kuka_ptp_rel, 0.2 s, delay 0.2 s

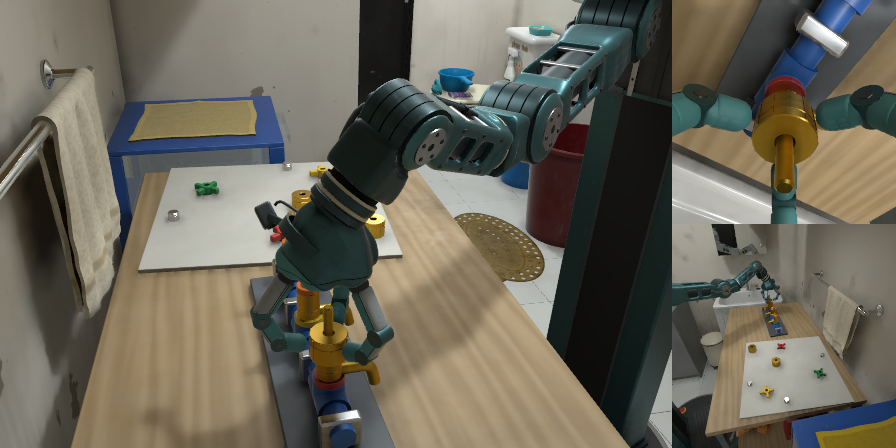R joints -19 72 39 -22 -77 -147, 710 172 102, 0 0 -100, -96 27 0, 45, tips 0 -31 136, 27 15 137, -27 16 137. Torso joints 552. Base. Camera 968 602 504, -47 -75 -46, -85 53 0

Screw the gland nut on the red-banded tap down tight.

PTP_REL {A1 0.19, A2 0.29, A3 -0.66, A4 1.41, A5 0.57, A6 -2.15}
GRIP(46.0)
